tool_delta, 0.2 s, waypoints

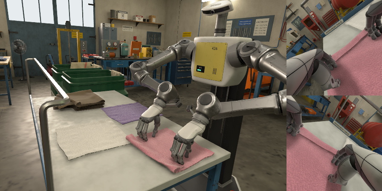R 48 416 804, -1 100 -1, -79 -1 -61, 37, tips 14 24 134, 25 78 135, 6 78 135, -11 78 131. L 169 418 649, -1 100 -1, 79 2 61, 37, tips 14 -24 134, 25 -77 135, 7 -77 135, -11 -78 132. Base. Camera 1236, 1 26 96, 100 -4 0

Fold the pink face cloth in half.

R500500502502500500501t501501500i500499500m500500500r500499500 L500500504500500500501t500500500i500500500m500501500 B500500500
